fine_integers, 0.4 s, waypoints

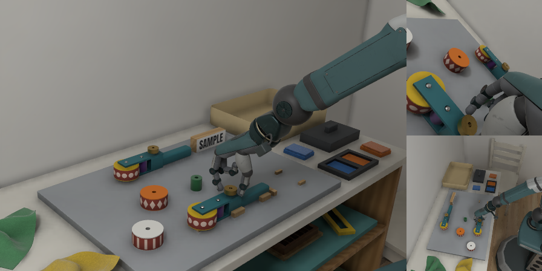R 446 193 895, 0 0 -100, 91 42 0, 16, tips 9 25 124, 22 68 125, 6 45 69. Camera -310 691 1400, 80 -45 -40, -47 -88 4
44640,19281,89504,-16952,-26442,78,1590,922,2544,12431,2215,6814,12490,642,4455,6931

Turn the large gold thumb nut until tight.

44652,19267,89569,-16954,-26441,79,55,565,4102,12355,2685,5242,12256,641,4452,6852
